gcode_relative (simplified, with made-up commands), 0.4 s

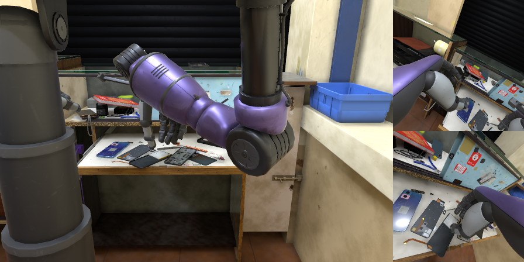R 573 -139 67, 0 2 -100, 86 -51 -1, 43, tips 26 48 217, 37 117 219, 7 117 219, -22 118 213, -48 121 191. L 538 167 218, 57 -64 -51, -77 -64 -5, 86, tips 26 -26 218, 37 -138 219, 7 -138 219, -22 -139 213, -48 -143 191. Camera -452 -272 434, 95 -1 -31, -1 -100 0

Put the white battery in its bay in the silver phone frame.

T1 G91 G1 X-0.4 Y0.8 Z-15.1 A-0.4 B0.3 C-7.9 S48.4
T2 G91 G1 X0.0 Y0.0 Z0.0 A0.0 B0.0 C0.0 S86.2
